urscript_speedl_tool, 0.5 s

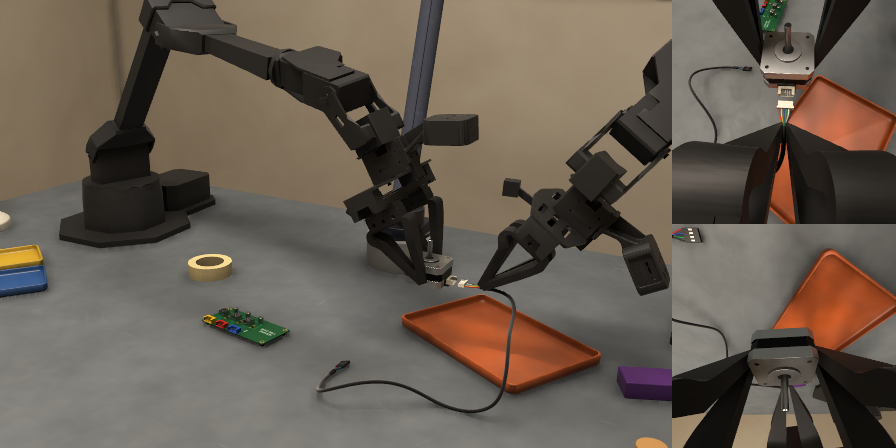R 98 284 740, 43 87 -24, 47 2 89, 41. L 159 289 709, -57 79 21, 44 8 89, 3. Camera 382, 0 31 95, 100 0 0

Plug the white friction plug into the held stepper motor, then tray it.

speedl(in_tool([-0.006, 0.003, 0.006, 0.00, 0.00, 0.00]), a=5) # right
rq_move(134) # right
speedl(in_tool([-0.001, 0.003, 0.000, -0.01, 0.00, 0.00]), a=5) # left
rq_move(255) # left
